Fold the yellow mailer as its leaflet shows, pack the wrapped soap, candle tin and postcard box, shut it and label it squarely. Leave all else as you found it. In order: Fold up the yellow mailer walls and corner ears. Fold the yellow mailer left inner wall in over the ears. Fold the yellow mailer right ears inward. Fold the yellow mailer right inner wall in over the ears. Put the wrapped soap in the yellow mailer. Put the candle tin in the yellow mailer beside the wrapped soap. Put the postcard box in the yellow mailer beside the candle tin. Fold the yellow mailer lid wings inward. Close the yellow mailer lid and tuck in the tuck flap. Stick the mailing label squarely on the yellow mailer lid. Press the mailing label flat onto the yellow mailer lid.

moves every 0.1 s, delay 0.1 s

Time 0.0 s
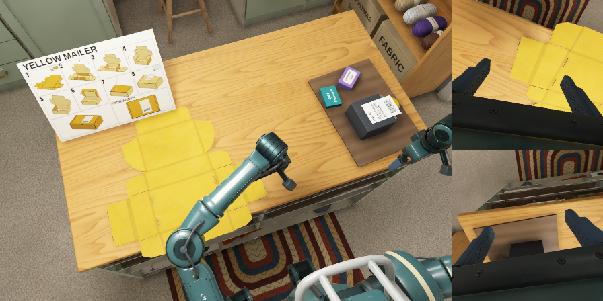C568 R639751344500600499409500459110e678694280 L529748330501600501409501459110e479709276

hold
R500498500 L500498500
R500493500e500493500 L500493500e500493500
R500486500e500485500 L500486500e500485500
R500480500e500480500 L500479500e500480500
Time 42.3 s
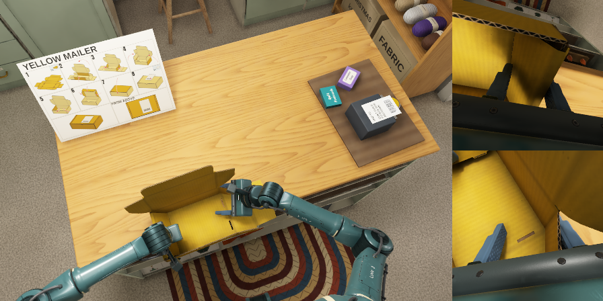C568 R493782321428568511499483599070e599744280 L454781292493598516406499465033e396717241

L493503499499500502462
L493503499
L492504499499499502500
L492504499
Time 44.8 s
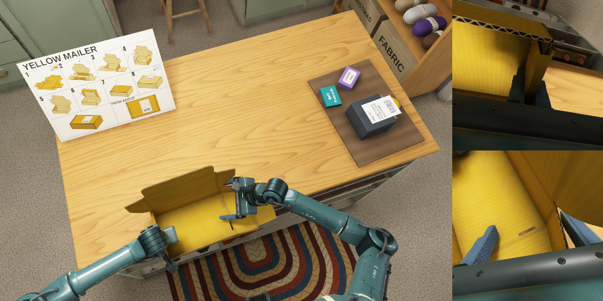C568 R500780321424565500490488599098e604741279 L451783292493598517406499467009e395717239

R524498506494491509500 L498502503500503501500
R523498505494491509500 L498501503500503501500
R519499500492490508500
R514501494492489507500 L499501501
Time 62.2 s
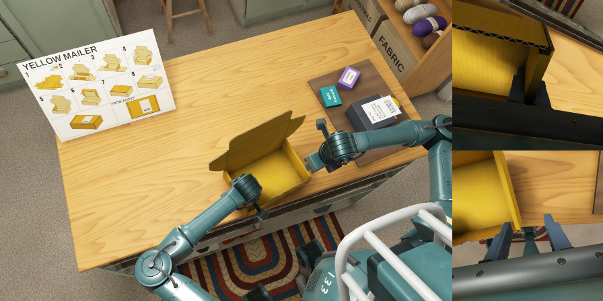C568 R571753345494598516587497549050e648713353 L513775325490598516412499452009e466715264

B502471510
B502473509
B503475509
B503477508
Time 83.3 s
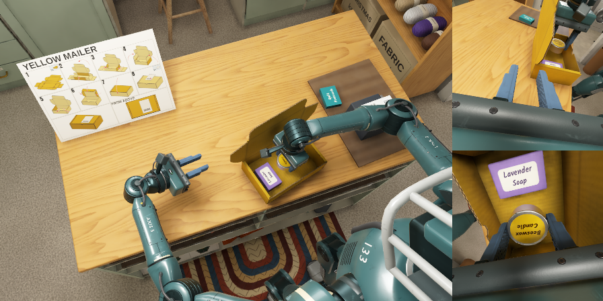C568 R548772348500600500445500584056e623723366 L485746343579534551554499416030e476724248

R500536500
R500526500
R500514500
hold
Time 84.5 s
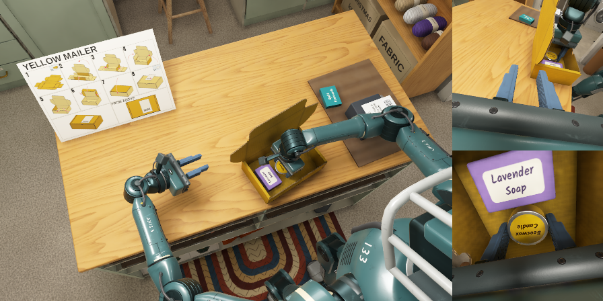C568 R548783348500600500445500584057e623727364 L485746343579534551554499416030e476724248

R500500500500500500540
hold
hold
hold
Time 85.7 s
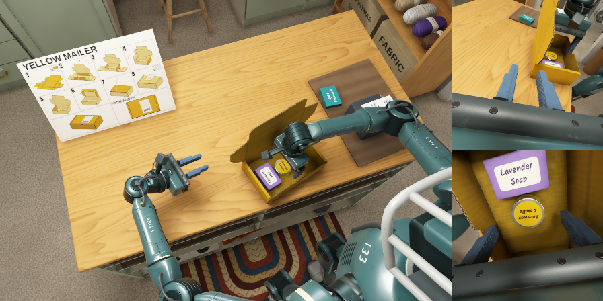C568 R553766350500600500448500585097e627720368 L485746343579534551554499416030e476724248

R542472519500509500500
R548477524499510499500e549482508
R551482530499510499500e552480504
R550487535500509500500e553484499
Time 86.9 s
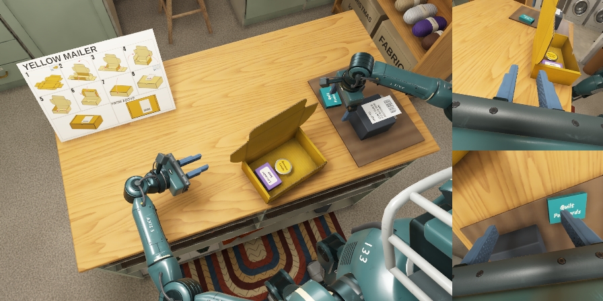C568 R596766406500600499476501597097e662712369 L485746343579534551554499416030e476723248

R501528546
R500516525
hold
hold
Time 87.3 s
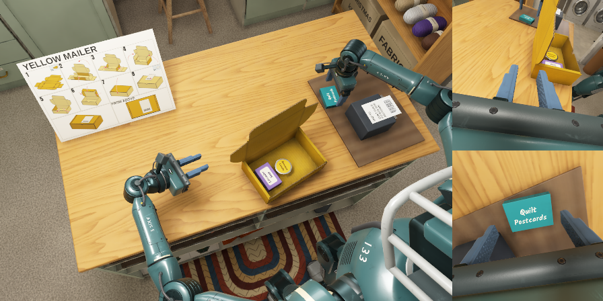C568 R596774418500600499476501597097e654714370 L485746343579534551554499416030e476723248

hold
R499511501500501500505
R499521501
R500522501
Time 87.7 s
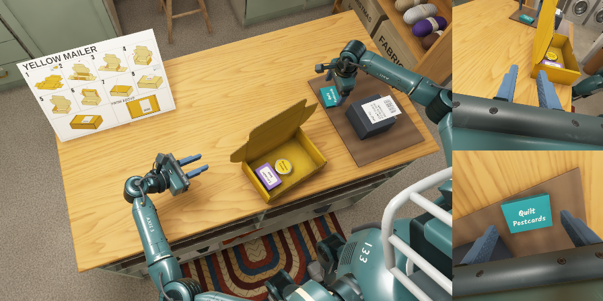C568 R596777418501600500477501597103e654716370 L485746343579534551554499416030e476723248

R500517500
R499509500
R500503500
hold
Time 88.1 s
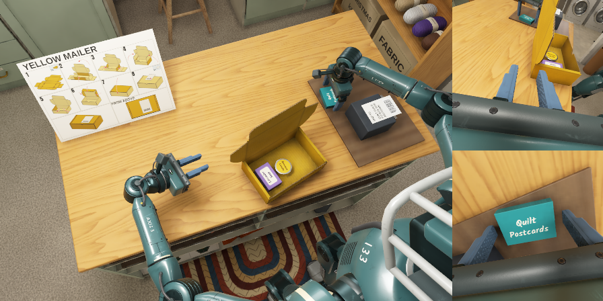C568 R596783419500600500477501597102e653718369 L485746343579534551554499416030e476723248

hold
R500500500501500500460
R500500500501500500460
R500500500500500500460
R500500500500500500460
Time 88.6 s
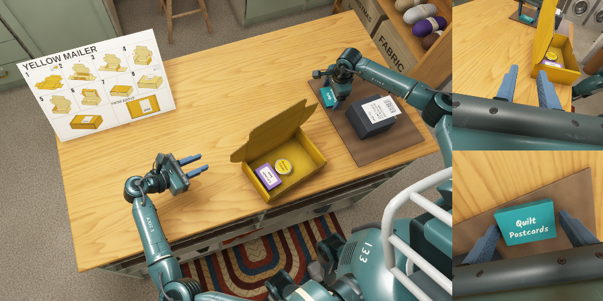C568 R596783419500600500477500597084e653718369 L485746343579534551554499416030e476723248

R499500500500500500460
R500500500500500500490
R500497500500500500490
R500482498500500500490
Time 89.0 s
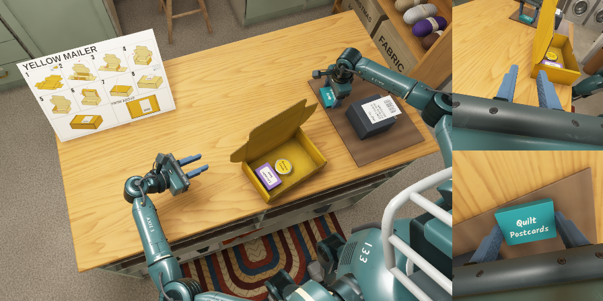C568 R596783419500600500477500597078e653717369 L485746343579534551554499416030e476723248

R499467493
R497466476
R495474458499499500500
R494480450499498500500
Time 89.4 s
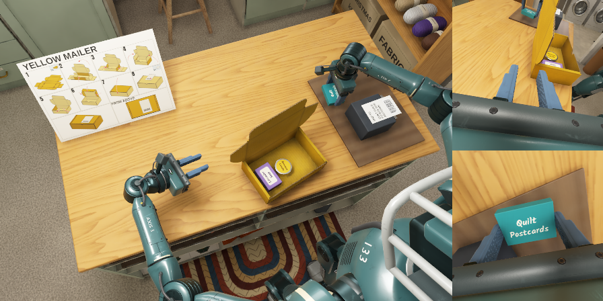C568 R595770409500600501476499597078e660713369 L485746343579534551554499416030e476723248

R494483449499497500500
R492484448499496500500
R490486448499495500500
R488488448499494499500
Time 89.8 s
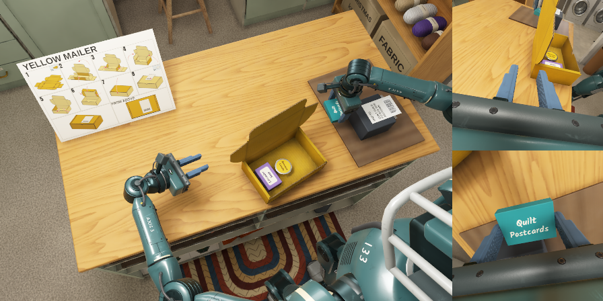C568 R592763389500600501472499596078e666712368 L485746343579534551554499416030e476723248

R485490448499494499500
R479494450499493500500
R473497454499492500500
R465502462500491500500
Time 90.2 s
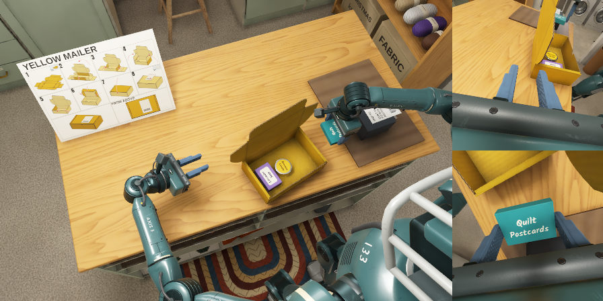C568 R585759367500600500462500593078e659713369 L485746343579534551554499416030e476723248

R457506472500490500500
R451511485500489500500
R453512497500489500500
R471508501500493500500
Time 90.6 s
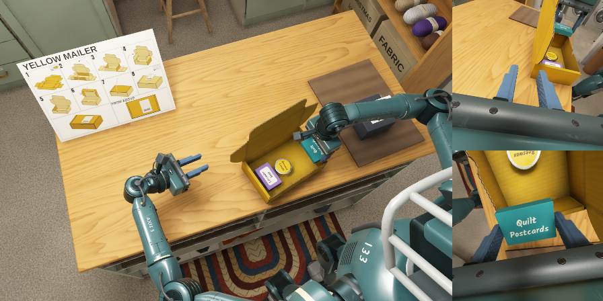C568 R564763357501600500447500585078e638716370 L485746343579534551554499416030e476723248

R490503501500497501500
hold
hold
hold
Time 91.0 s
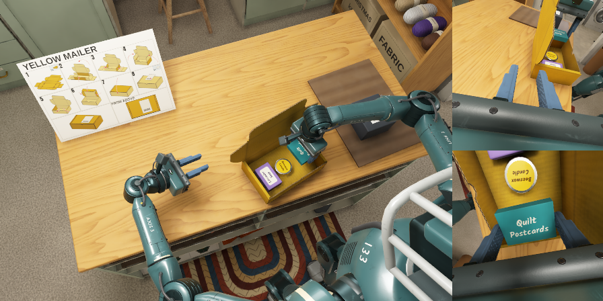C568 R561764357500600500445500583078e636716370 L485746343579534551554499416030e476723248

hold
R500514500
R500529500
R501538501
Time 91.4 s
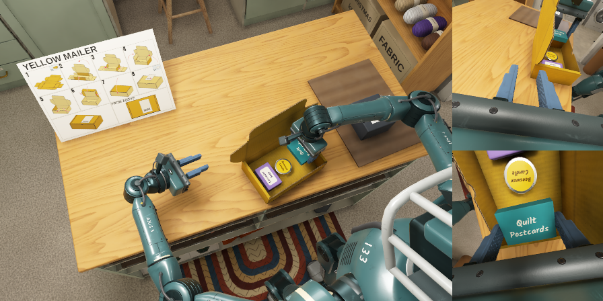C568 R561770357500600500445500583078e636719369 L485746343579534551554499416030e476723248

R500538501
R500531500
R500520500
R500509500
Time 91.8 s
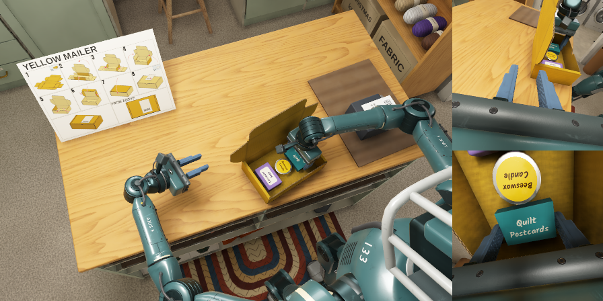C568 R561783357500600500445500583078e637725367 L485746343579534551554499416030e476723248

hold
R501502500
hold
R500500500
L500500500
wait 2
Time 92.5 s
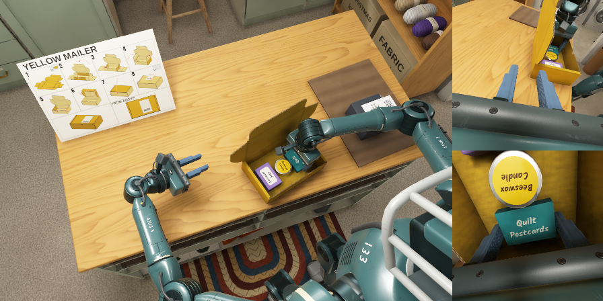C568 R561784357500600500445500583078e637725367 L485746343579534551554499416030e476723248

R500500500500500500514 L508496499
R500497500 L516491499500499500500
R500484500 L519489499
R501468499 L519490500
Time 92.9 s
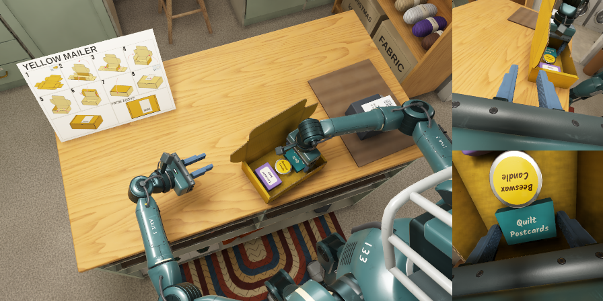C568 R561779357500600500445500583092e637724368 L492743343578534552555499417030e475723244

R502455496499500501500 L519490500
R504448491497500503500 L519489499
R508446485495500507500 L519489499
R511445480494500510500 L519491500
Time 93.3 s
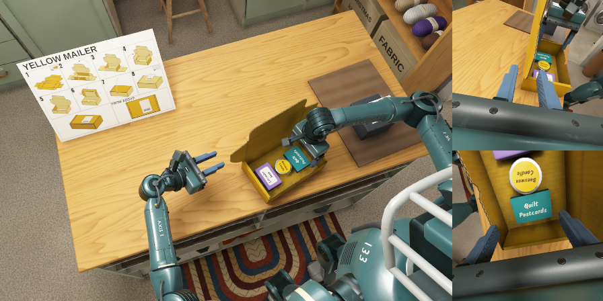C568 R563759353494600496445500583092e640716370 L499739343579534551555499416030e474723241

R513443481492500511500 L516495503
R513442486491500512500 L512498506
R510440496490500514500 L511500507
R507441508490500515500 L511500507
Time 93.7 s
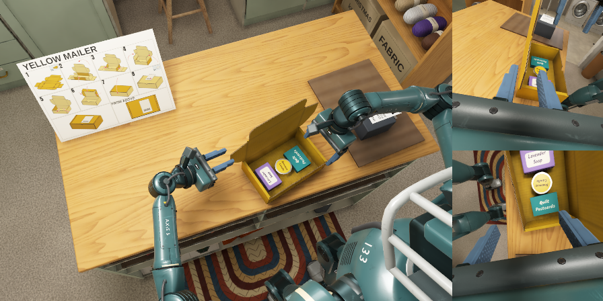C568 R569734348476596484445500583092e651709371 L505737345579534551555499417030e475723242

R503445524489500517500 L511500508
R498453537488500518500 L511500508
R494468549488500517500 L511500508
R491482557489500516500 L511500507
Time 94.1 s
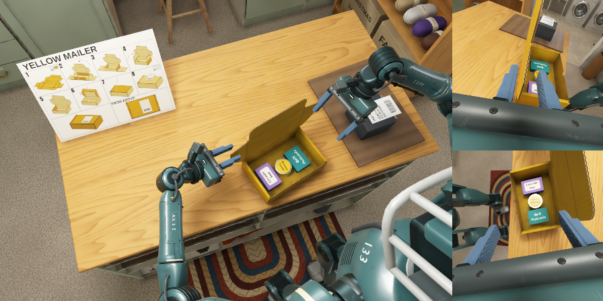C568 R568713366451581467445500583092e659707370 L511737348579534551555499416030e475724245

R488498558490500516500 L511500507
R487511557489500517500 L511500507
R487525553489500517500 L511500507
R488536548490501517500 L511500508
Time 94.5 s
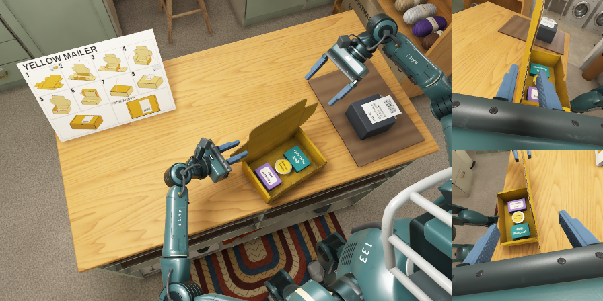C568 R563717387436563456444501583092e654714370 L515737351579534551555499416030e476724248

R490547538491501515500 L511500508
R491553528492501513500 L511500507
R493558519492501512500 L511500507
R496555511493501511500 L510500507
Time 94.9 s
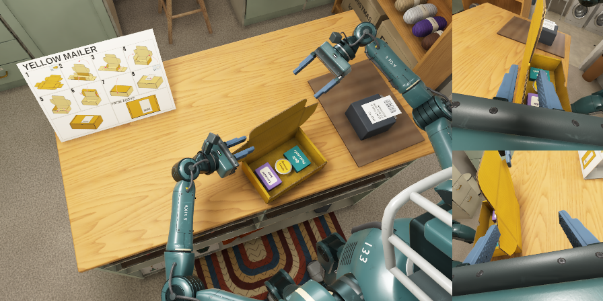C568 R560738400424541449445501583092e646725368 L520737354579534551555499416030e477725251

R498536504496500507500 L506500504
R499514500
L500500499
hold
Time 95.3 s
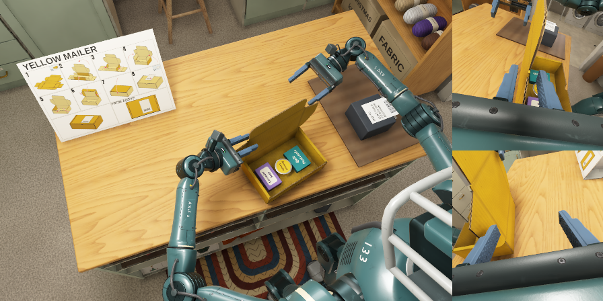C568 R559748401422534448444500583092e643728366 L521737355579534551555499416030e477725252

hold
hold
R501500497500500500460 L500500500500499500470
R503500493500500500460
R504500491500500500460
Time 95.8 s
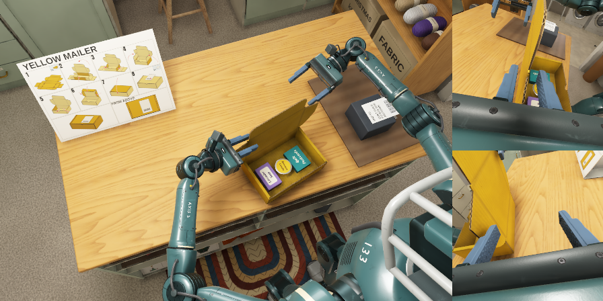C568 R559748400422534448444501583086e646730366 L521737355578534552556499417022e477725252

R503500491500500500460
R503500491500500500460
R503500491500500500466
R503501491
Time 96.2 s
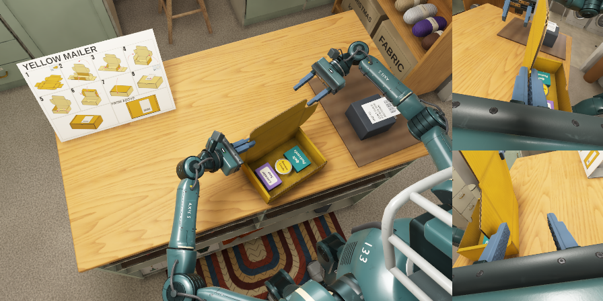C568 R561748396422534448445500583050e651732364 L521737355578534552556499417003e477725252

R503500491
R506500487
R509500483
R512500479
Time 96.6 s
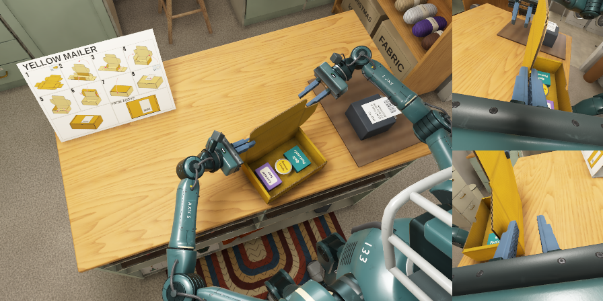C568 R563748391422535448445500583030e657734362 L521737355578534552555500417002e477725252

R511500475
R500501474
R486501477
R476501479 L499500502500498500500
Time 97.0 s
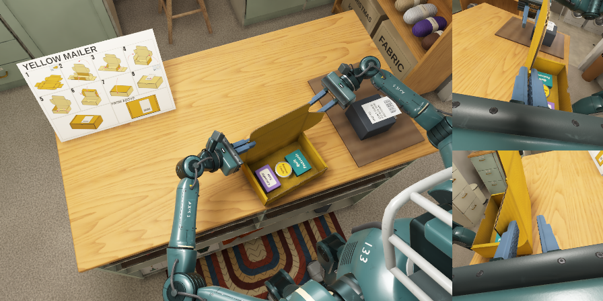C568 R566748381421534449445500584029e664736359 L521737355579534550554499416004e477725252

R472501479
R469501478
R470501479499500500500
R475501482
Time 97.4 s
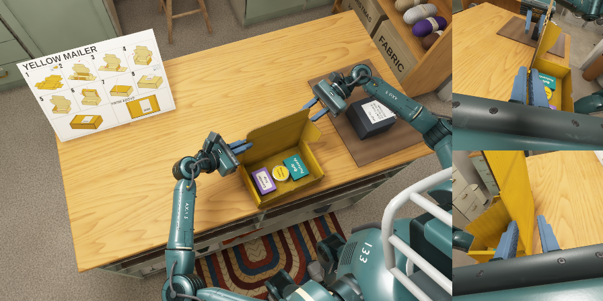C568 R558748375422535448445500583031e661738359 L518737354578535551555500417006e477724251

hold
hold
hold
R496500503500500500471 L501500503500498500523
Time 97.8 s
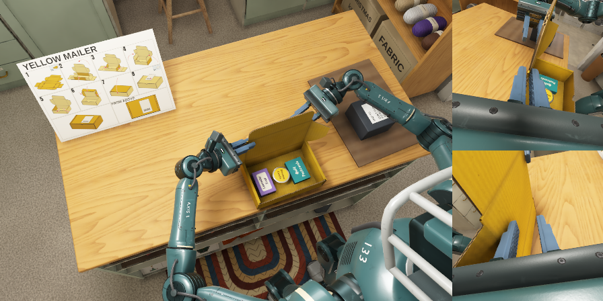C568 R553748371422534448445501583029e659739359 L521737355580534550554499416007e477725252

R494500506 L497500501
R495500505 L480501491
L463502478e492494475
L455504474
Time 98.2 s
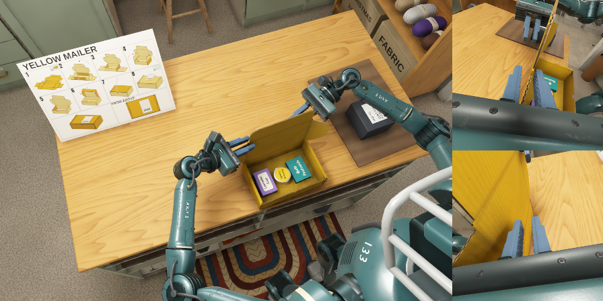C568 R551748373422534447444501583006e656738360 L516738352579534551555499416028e476724247

L456506480
L465511498
L479513517
L499513524
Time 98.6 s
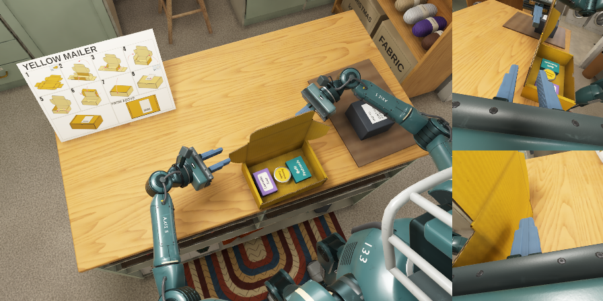C568 R551747373422534447444501583000e656738360 L499741347579534552555499417030e476724248

L514513520
L521510508
R500500500 L522506496
L520503485
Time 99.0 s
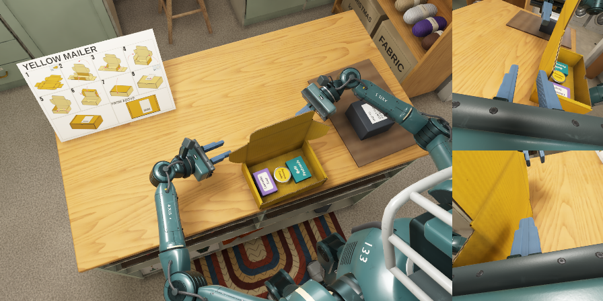C568 R551748373422534447444501583000e656738360 L504746353579534551555499416030e478727251

L520501480
L522500490
L526500503
L528500513500500500500
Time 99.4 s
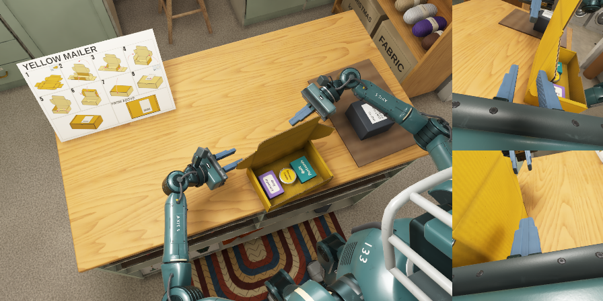C568 R551748373422534447444501583000e656738360 L515746349579534552555499417030e477728245

L527500516
L526500516
L524500515e504499515
L515500509
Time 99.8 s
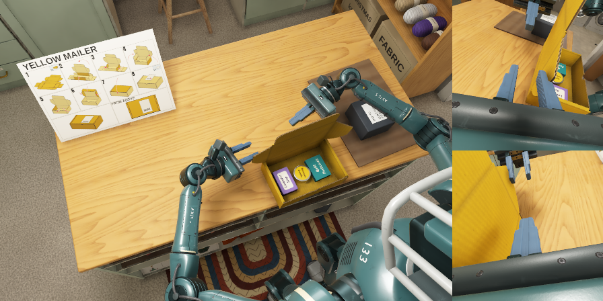C568 R551748373422534447444501583000e656738360 L527746356579534551555499416030e479729252

L505500503
hold
hold
R503500505500500500530 L492494500502507501500
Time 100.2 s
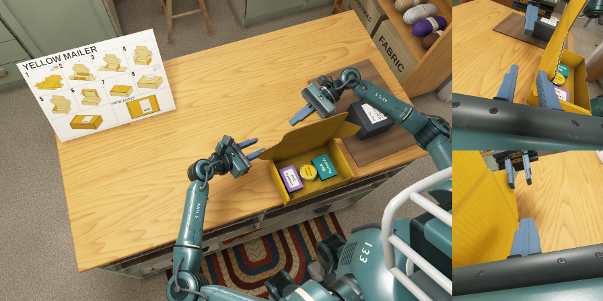C568 R551748373422534447444501583000e656738360 L528746356579534552555499417030e479728253

R506500510 L485487499503513502500
R507499513 L483483496503514502500
R507500513 L485480491503512501500
R506500512 L495476481502507501500
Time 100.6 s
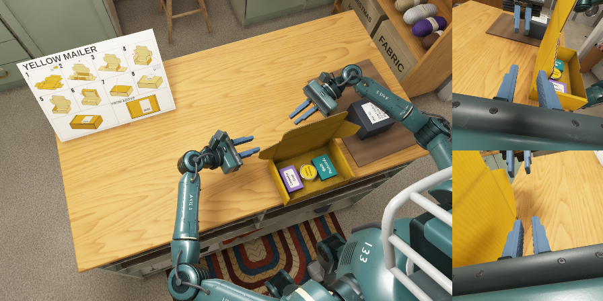C568 R553748377422534447444501583024e656737361 L522741355585534539540504408030e480725259

R506500511 L507475474
R506499511501500501500 L517482483500501500500
R507499512 L524492498
R507500513 L528498508
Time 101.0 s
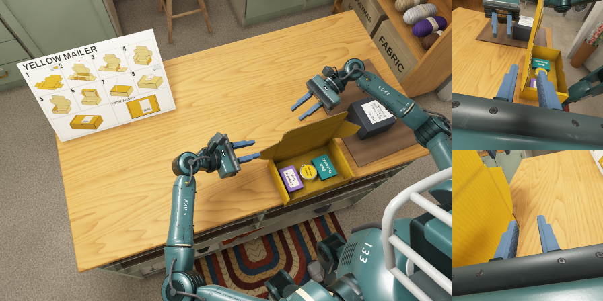C568 R556747382422534448444500583030e655736361 L526732347587535536536506407030e477723254

R507500513 L529499510
R506500512 L529499510
R506500512 L528499511
R506500512 L528500511
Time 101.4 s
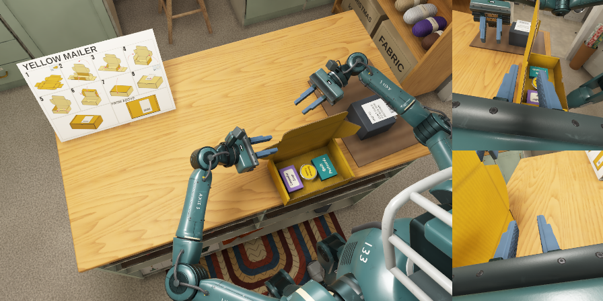C568 R559748388422534448444500583030e654734363 L539732352587534535536505407030e480724260

R506500512 L529500511
R507499512 L528500510
R506499511 L526500510e506497514
R504500507 L516500506
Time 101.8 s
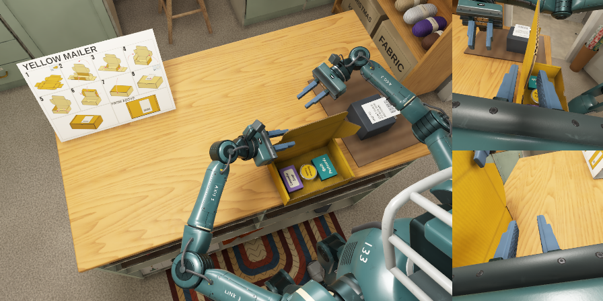C568 R562748393422534448444500583030e652732364 L551732357587534535536505407030e483724267

L505500502
hold
hold
L500500500500500500470
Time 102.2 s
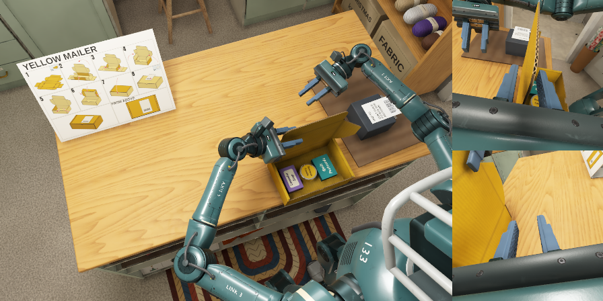C568 R562748394422534448444500583030e652732364 L554731358587534535536505407030e483724267

hold
hold
hold
hold
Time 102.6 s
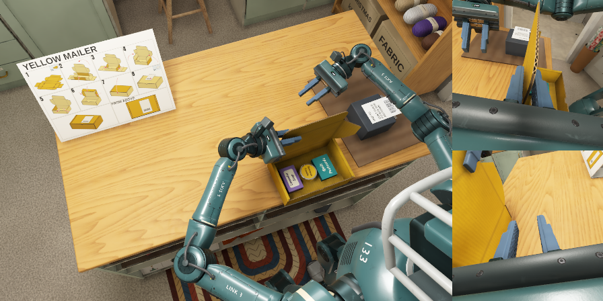C568 R562748394422534448444500583030e652732364 L554731358587534535536505407003e483724267

hold
L498500500500499500500
L489500500500496500500
L479500500500494500500
